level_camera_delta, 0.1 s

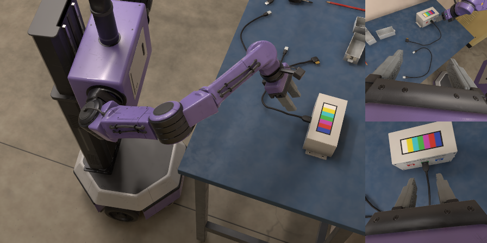R 295 1188 778, 53 82 -21, -36 0 -93, 43. L 211 951 1230, 28 62 -74, -92 -5 -39, 94. Base. Camera 1303, -3 86 51, 100 4 0

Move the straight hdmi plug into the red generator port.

R502504499 L500500500 B500500500
